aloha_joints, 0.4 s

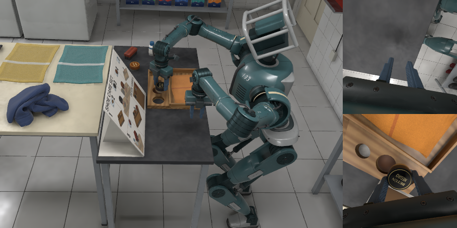R joints 104 25 -95 87 104 -92 15, 486 -87 84, -2 1 -100, -73 68 2, 55. L joints 131 48 -110 126 -61 85 -17, 333 167 125, 0 0 -100, -100 -3 0, 30. Torso joints 256. Base. Camera 518 1301 1162, -5 -74 -67, -100 2 6
[2.293, 0.833, -1.922, 2.193, -1.072, 1.476, -0.290, 0.27, 1.812, 0.440, -1.652, 1.524, 1.807, -1.606, 0.256, 0.50, 0.256, 0.000, 0.000, 0.000]

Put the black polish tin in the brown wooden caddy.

[2.295, 0.834, -1.921, 2.193, -1.070, 1.477, -0.291, 0.27, 1.795, 0.323, -1.668, 1.419, 1.804, -1.577, 0.287, 0.47, 0.255, 0.000, 0.000, 0.000]
